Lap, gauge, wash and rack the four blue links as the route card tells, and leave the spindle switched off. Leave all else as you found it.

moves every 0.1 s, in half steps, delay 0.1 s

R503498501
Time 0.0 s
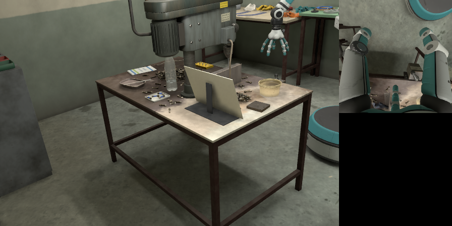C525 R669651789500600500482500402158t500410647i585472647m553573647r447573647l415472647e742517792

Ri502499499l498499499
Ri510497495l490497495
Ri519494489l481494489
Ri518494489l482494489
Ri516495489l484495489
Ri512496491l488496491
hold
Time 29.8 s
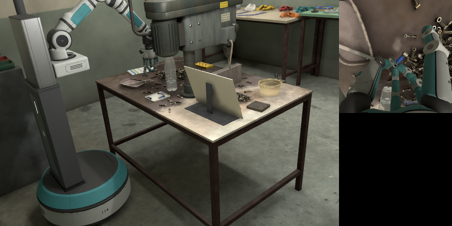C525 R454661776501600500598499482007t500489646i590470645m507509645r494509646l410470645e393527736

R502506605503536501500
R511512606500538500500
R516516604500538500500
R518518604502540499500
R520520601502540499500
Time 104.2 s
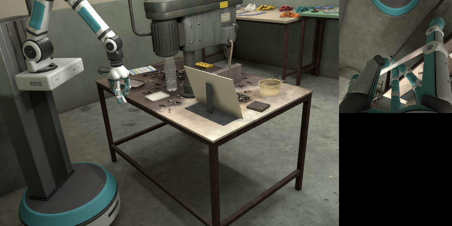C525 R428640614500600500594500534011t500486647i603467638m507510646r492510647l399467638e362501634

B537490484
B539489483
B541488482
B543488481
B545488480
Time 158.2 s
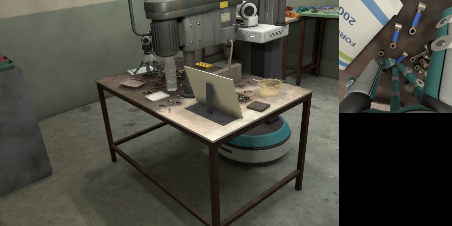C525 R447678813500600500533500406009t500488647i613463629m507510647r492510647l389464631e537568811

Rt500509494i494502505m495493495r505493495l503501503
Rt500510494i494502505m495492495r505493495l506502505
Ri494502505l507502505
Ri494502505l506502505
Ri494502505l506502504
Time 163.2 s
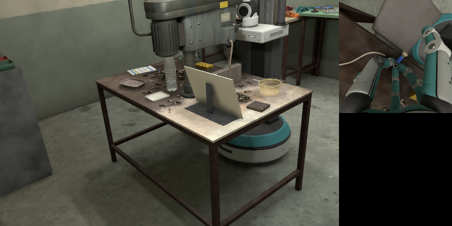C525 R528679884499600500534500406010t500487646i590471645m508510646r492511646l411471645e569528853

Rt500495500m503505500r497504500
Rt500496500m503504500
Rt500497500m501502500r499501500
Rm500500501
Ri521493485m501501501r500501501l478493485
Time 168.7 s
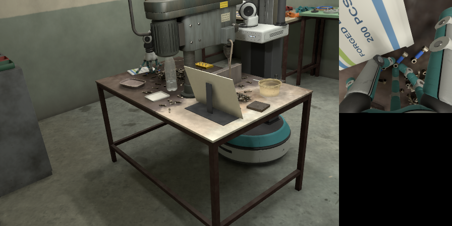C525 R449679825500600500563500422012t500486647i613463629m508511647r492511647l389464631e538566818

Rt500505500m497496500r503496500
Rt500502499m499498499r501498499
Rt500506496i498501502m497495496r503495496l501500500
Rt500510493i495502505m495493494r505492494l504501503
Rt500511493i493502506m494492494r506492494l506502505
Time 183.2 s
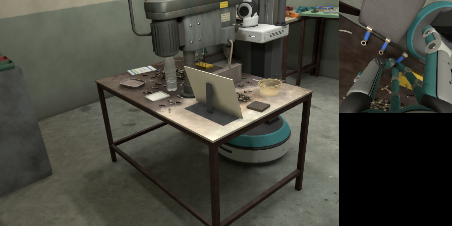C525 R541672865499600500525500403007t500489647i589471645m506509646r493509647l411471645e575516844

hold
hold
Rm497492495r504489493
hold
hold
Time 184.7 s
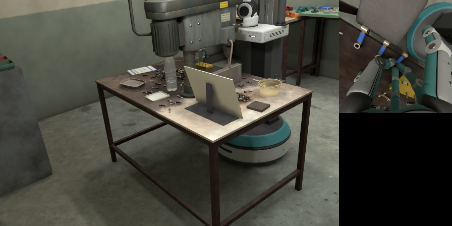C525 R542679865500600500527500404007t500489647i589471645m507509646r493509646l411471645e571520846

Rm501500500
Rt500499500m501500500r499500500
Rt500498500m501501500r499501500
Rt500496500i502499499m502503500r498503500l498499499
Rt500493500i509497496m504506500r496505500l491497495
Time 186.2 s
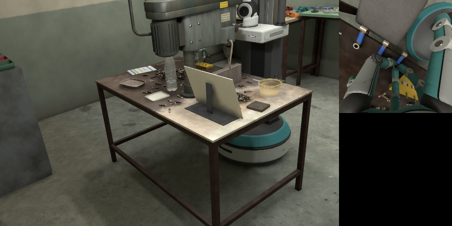C525 R542679865500600500527500404010t500488642i606465634m508510643r492511643l394465635e571520846

Rt500495503i507498495m503504503r497504503
Rt500501500i502500499m500500501r501500500l498499498
Ri494502505m498497498r502497498l505502504
Rt500498502i501500499m501502501r499501501l498500498
Rl496499496
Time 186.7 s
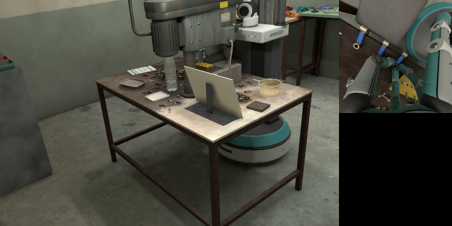C525 R542679865500600500527500404012t500487644i607465635m508511644r491512644l392465634e571520846

Ri508497493
Rt500497501i504499496
R502494499t500497501i503499497m501501501
R502486499t500497501
R490478495498498501500t500499500
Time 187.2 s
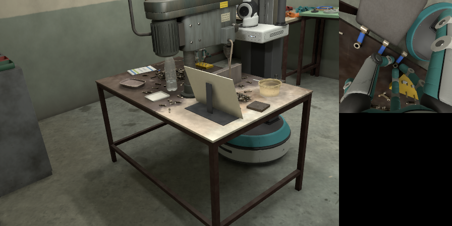C525 R542678865500600500527500404020t500481647i612464630m510515646r489514646l388464629e571520846

R473472490500494500500
R449474481500490500500t500501500
R427484472500488500500
R410492465500486500500
R402496461500484500500
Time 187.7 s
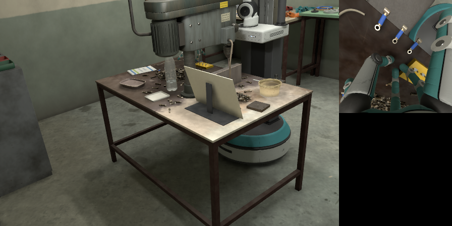C525 R529673860500600500535500406021t500482647i613463629m511515647r489514646l388464629e570518840

R402498459500484500500
R404498459500482500500
R403498457500480500500
R404498454499482498500
R406498454500484500500
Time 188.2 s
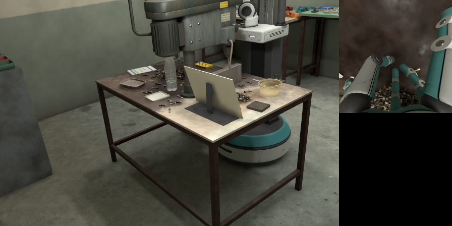C525 R504672850501600501549500413021t500482647i613463629m511515647r489514646l388464629e559526832

R405498456501486502500
R405498456499490503500
R406498454499492503500
R409496455499492503500
R414496458499492503500
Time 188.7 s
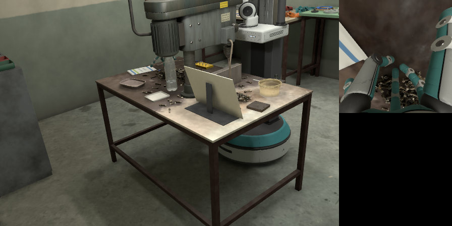C525 R475672836501600501560500420021t500482647i613463629m511515647r489514646l388464629e548539824

R429498465499494503500
R452498476499496503500
R475496488
R492496494
hold
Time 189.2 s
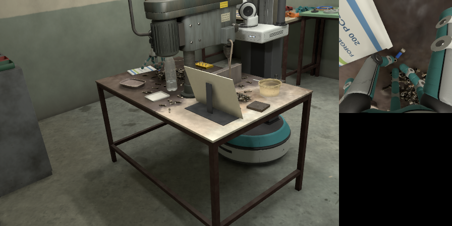C525 R460672829501600500563500422021t500482647i613463629m511515647r489514646l388464629e542550820

hold
hold
hold
R503498501
hold
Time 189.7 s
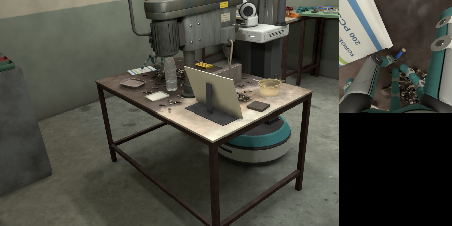C525 R460672829500600500563500422021t500482647i613463629m511515647r489514646l388464629e542550820

hold
hold
R504506499
R504514499
R502522499
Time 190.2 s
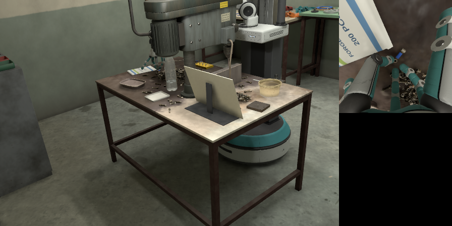C525 R460673829500600500563500422021t500482647i613463629m511515647r489514646l388464629e542551820

R502526499501500502500
R503522501
R502512499
R502504499
Rt500499500
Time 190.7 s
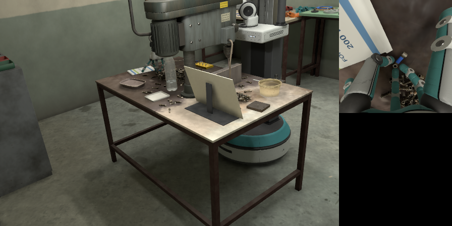C525 R460679829500600500563500422020t500482646i613463629m511515646r489514646l388464629e541554820

Rt500501500m499499500r501500500
Rt500504500m497496500r503497500
hold
Rt500504500r502497500
Rt500504500m498497500r502497500
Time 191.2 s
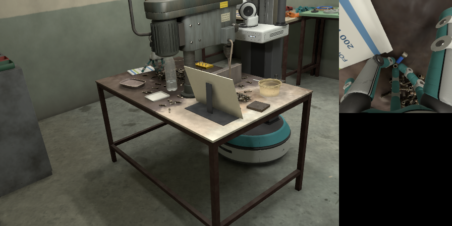C525 R460679829500600500563500422013t500486646i613463629m508511646r492512646l388464629e541555820

Rt500504501m498497501r502497501
Rt500499500m498497500r502497500
Rt500502498i499500501m499498498r501498498l500500501
Rt500507495i496501504m497496496r503496496l503501503
Rt500512493i494502505m495494495r505494495l506502505
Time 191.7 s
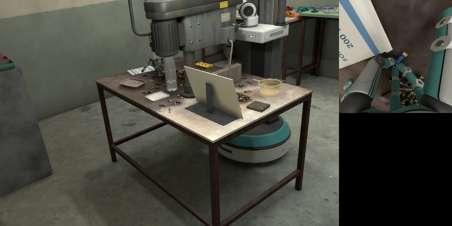C525 R460679829500600500563500422009t500487647i613463629m507509647r493510647l387464629e541554820

Ri494502505l506502505
Rt500509495i494502505l506502505
Ri494502505l506502505
Ri494502505l506502505
Ri494502504l506502504
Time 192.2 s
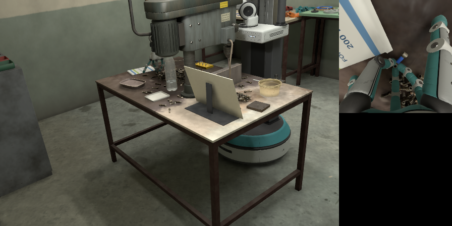C525 R460679829500600500563500422007t500489645i604466637m507509646r493510646l396466637e541555820

R503500501l506502504
R503494501l507502504
R501484497i496501502l507502504
R498466488500502500500i495502503l506502503
R494454475500506500500i495502503l505502503
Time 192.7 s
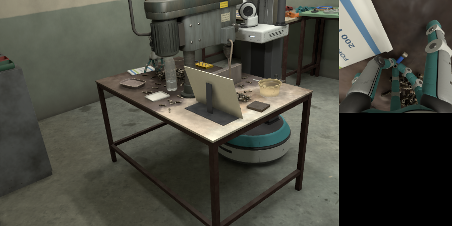C525 R460677829500600500563500422007t500489645i597468641m507509646r493510646l406469643e541554820

R487448456500512500500i495502502l504501502
R479448439500516500500
R475450432500516500500i497501501
R476456436500516500500
R484466453500512500500
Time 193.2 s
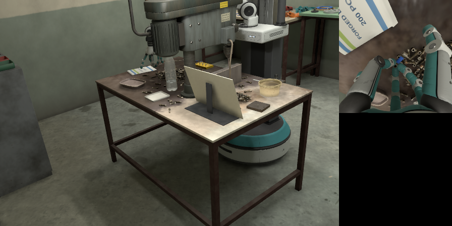C525 R454664814500600500553500415007t500489645i591471644m507509646r493510646l410471645e542549813

R492478469500508500500
R495488487
R501496496498500501500
hold
hold
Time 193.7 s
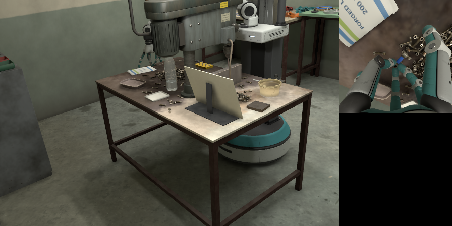C525 R452660808500600500548500412007t500489645i590471644m507509646r493510646l410471645e542549809

B499500499
B490501492
B475503481
R506494504 B462505471
B458505468
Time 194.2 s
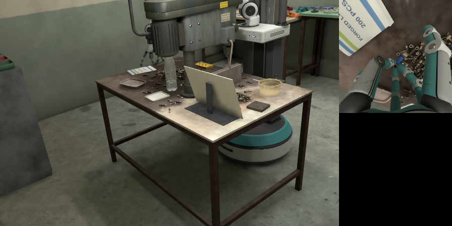C525 R458661819500600500545500411007t500489645i590471644m507509646r493510646l410471645e546549814

B464504472
B479502483
B492500495
B494497502
B484492504
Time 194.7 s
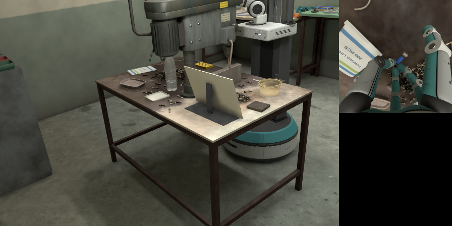C525 R470660838500600500539500408007t500489645i590471644m507509646r493510646l410471645e560549830

B472488505
B462485507
B455482508
B449480510
B445478511
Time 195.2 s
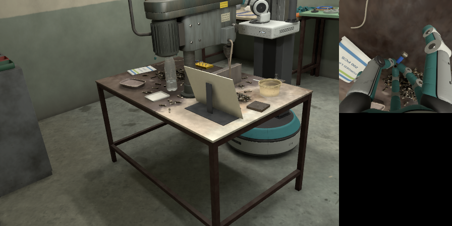C525 R482660850500600500541500409007t500489645i590471644m507509646r493510646l410471645e570549842

B441476511
B439475511
B439475511
B440476511
Rt500508496i499500501m495493495 B442477511
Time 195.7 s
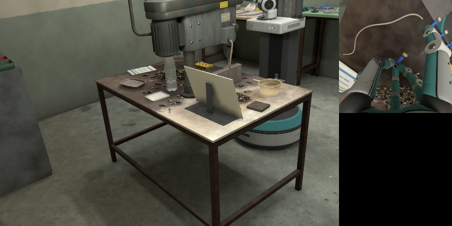C525 R503660871500600500545500411007t500489645i590471644m507509646r493510646l410471645e591549866

B446478510
B452480509
B459483507
B467487506
B476490505
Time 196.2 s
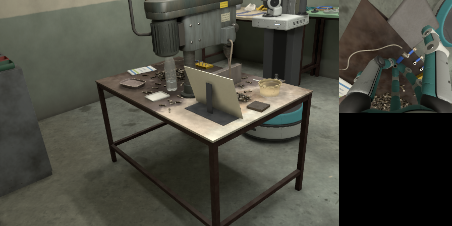C525 R517660888500600500548500412007t500489646i589471645m507509645r493510646l410471645e607549888

B485494503
hold
hold
hold
hold
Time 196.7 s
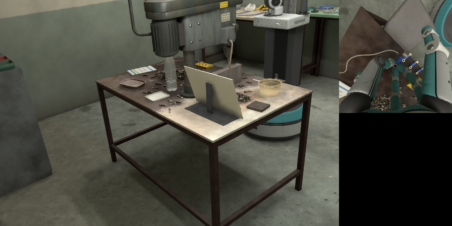C525 R521660893500600500549500413007t500489646i589471645m507509645r493510646l410471645e612549894

hold
R504486501
R505478496
R516474480
R531480462500502500500
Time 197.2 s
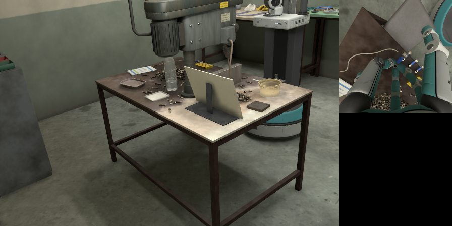C525 R522657892500600500548500413007t500489646i589471645m507509645r493510646l410471645e612548894

R547490440500504500500
R562506422500504500500
R567514412500504500500
R569516411499504498500
R569516411499504498500
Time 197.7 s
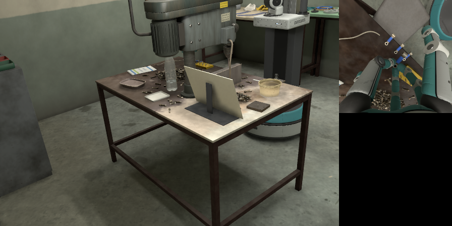C525 R537658872499600500546500411007t500489646i589471645m507509645r493510646l410471645e618536885

R569516411500504500500
R569516411500504500500
R571516410500506500500
R569516411
R569516411499504498500
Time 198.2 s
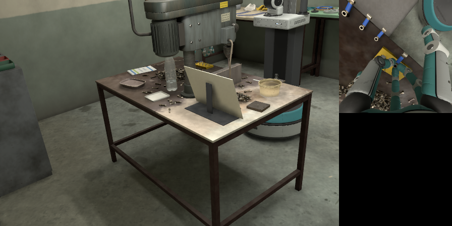C525 R556663847499600500541501409007t500489646i589471645m507509645r493510646l410471645e625530873

R567516412497504499500
R570516413497504499500
R570516413500504500500
R567516412500504500500
R564516415497504499500
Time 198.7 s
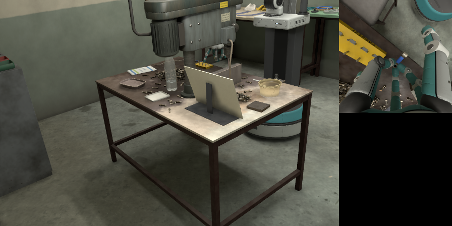C525 R575668823500600501538501407007t500489646i589471645m507509645r493510646l410471645e632529859

R560514422497504499500
R546510442500504500500
R530506464
R514502485
hold
